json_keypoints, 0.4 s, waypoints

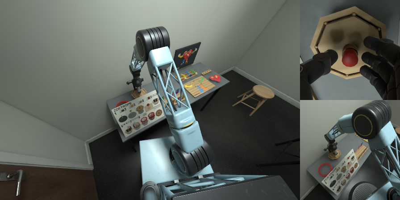R 749 214 109, 0 -1 -100, 99 17 0, 42, tips 0 -34 176, 30 32 178, 0 31 178, -30 31 178. Camera 13 193 917, 59 -8 -81, -14 -99 0
{"arm": {"points": [748.8, 215.2, 228.6, 718.1, 208.7, 108.6, 779.4, 219.2, 108.5], "thumb": [0.0, -34.0, 175.9], "index": [30.3, 31.5, 178.4], "middle": [0.0, 31.4, 178.3], "ring": [-30.3, 31.2, 178.1]}}

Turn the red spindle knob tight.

{"arm": {"points": [746.7, 217.1, 228.0, 731.7, 188.5, 108.4, 763.5, 241.6, 107.7], "thumb": [0.0, -33.6, 175.9], "index": [30.3, 31.2, 178.5], "middle": [0.0, 31.2, 178.3], "ring": [-30.3, 31.5, 178.1]}}
